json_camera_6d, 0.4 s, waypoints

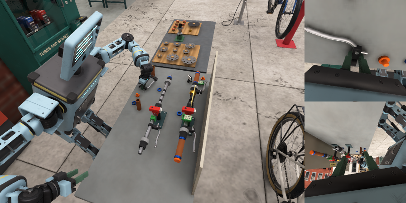R -315 315 778, 43 -10 90, -90 -1 43, 52. L -75 -118 1466, -17 59 79, -46 66 -59, 21. Base. Camera 987, -6 -69 -72
{"right": {"position": [-0.315, 0.315, 0.778], "rotation": [0.039, 0.994, 0.097, -0.901, -0.007, 0.434], "gripper": 0.052}, "left": {"position": [-0.075, -0.118, 1.466], "rotation": [0.872, 0.462, -0.165, -0.461, 0.659, -0.594], "gripper": 0.021}, "base": [0.000, 0.000, 0.000]}

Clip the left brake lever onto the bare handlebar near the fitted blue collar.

{"right": {"position": [-0.315, 0.315, 0.778], "rotation": [0.039, 0.994, 0.097, -0.901, -0.007, 0.434], "gripper": 0.052}, "left": {"position": [-0.071, -0.137, 1.437], "rotation": [0.872, 0.461, -0.166, -0.462, 0.658, -0.595], "gripper": 0.000}, "base": [0.000, 0.000, 0.000]}
